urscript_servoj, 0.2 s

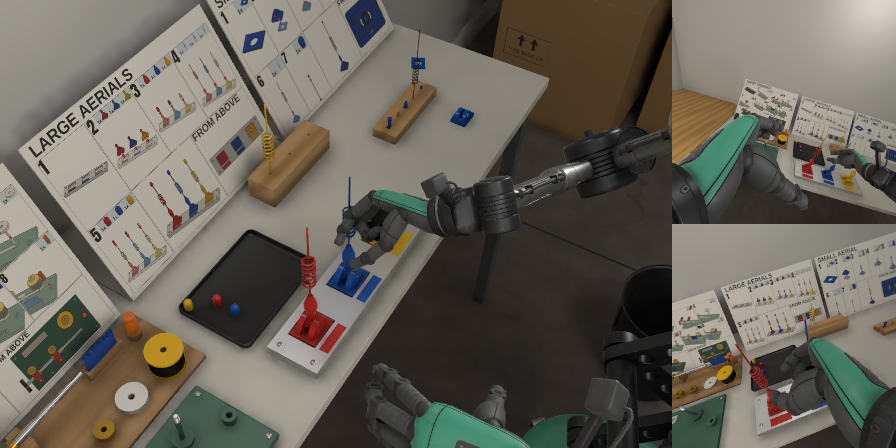R joints 38 24 -46 120 -8 -89 118, 553 -53 186, 59 47 -65, 61 -79 -1, 18, tips 15 23 125, 15 71 125, 6 43 73, -10 39 64, -21 39 58. L joints 9 40 37 137 85 -79 49, 408 246 371, 21 -80 -57, -98 -14 -17, 96, tips 15 12 123, 21 -106 124, 4 -106 125, -13 -107 122, -28 -104 102. Torso joints 237. Base. Camera 423 661 1081, 14 -64 -76, -98 -20 0
servoj([0.6576, 0.4165, -0.7971, 2.0907, -0.1472, -1.5454, 2.0546]) # right
rq_move(206) # right
set_thumb([0.015, 0.023, 0.125]) # right
set_index([0.015, 0.071, 0.125]) # right
set_middle([0.006, 0.043, 0.073]) # right
set_ring([-0.010, 0.039, 0.064]) # right
set_little([-0.021, 0.039, 0.058]) # right
servoj([0.1617, 0.7027, 0.6506, 2.3904, 1.4785, -1.3864, 0.8543]) # left
rq_move(0) # left
set_thumb([0.015, 0.012, 0.123]) # left
set_index([0.021, -0.106, 0.124]) # left
set_middle([0.004, -0.106, 0.125]) # left
set_ring([-0.013, -0.107, 0.122]) # left
set_little([-0.028, -0.104, 0.102]) # left
set_torso([0.237])
set_base([0.000, 0.000, 0.0000])

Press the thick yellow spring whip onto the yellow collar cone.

servoj([0.5633, 0.4948, -0.7910, 2.2199, -0.2037, -1.6133, 2.1149]) # right
rq_move(207) # right
set_thumb([0.015, 0.024, 0.125]) # right
set_ring([-0.010, 0.039, 0.065]) # right
set_little([-0.022, 0.040, 0.059]) # right
servoj([0.1626, 0.7039, 0.6494, 2.3907, 1.4776, -1.3860, 0.8558]) # left
